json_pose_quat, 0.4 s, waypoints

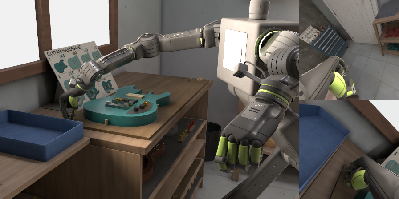R 684 -213 32, 0 0 -100, 81 -59 0, 6, tips 16 35 125, 24 56 126, 6 56 126, -10 40 66, -22 39 60. L 363 578 185, 0 0 -100, -92 -39 0, 11, tips 17 -28 106, 17 -65 108, 7 -44 74, -10 -40 66, -21 -39 59. Base. Camera 652 1092 496, -21 -93 -29, -98 22 1
{"right": {"position": [0.684, -0.213, 0.032], "rotation": [0.000, 0.892, 0.452, 0.002], "gripper": 0.006, "thumb": [0.016, 0.035, 0.125], "index": [0.024, 0.056, 0.126], "middle": [0.006, 0.056, 0.126], "ring": [-0.010, 0.040, 0.066], "little": [-0.022, 0.039, 0.060]}, "left": {"position": [0.363, 0.578, 0.185], "rotation": [0.000, 0.833, -0.553, -0.001], "gripper": 0.011, "thumb": [0.017, -0.028, 0.106], "index": [0.017, -0.065, 0.108], "middle": [0.007, -0.044, 0.074], "ring": [-0.010, -0.040, 0.066], "little": [-0.021, -0.039, 0.059]}, "base": [0.000, 0.000, 0.000]}

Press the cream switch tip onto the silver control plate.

{"right": {"position": [0.684, -0.213, 0.038], "gripper": 0.000, "thumb": [0.017, 0.052, 0.119], "index": [0.022, 0.049, 0.123], "middle": [0.005, 0.048, 0.121], "ring": [-0.010, 0.040, 0.063], "little": [-0.021, 0.039, 0.057]}, "left": {"little": [-0.022, -0.039, 0.059]}}
